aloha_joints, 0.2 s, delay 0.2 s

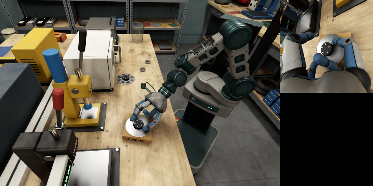R joints -64 115 21 122 -33 -8 150, 579 -108 50, 81 -13 -57, -56 14 -82, 21, tips 0 -64 158, 39 0 161, 0 -24 99, -39 0 162. Torso joints 512. Camera 925 160 631, -57 -46 -68, -65 76 3
[-1.110, 1.998, 0.362, 2.130, -0.584, -0.143, 2.621, 0.13, 0.000, -0.064, 0.158, 0.039, 0.000, 0.161, 0.000, -0.024, 0.099, -0.039, 0.000, 0.162, 0.512]

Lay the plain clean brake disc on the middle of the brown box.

[-1.103, 2.016, 0.284, 2.148, -0.591, -0.074, 2.660, 0.13, 0.000, -0.064, 0.158, 0.034, 0.000, 0.161, 0.000, -0.024, 0.098, -0.038, 0.000, 0.162, 0.512]
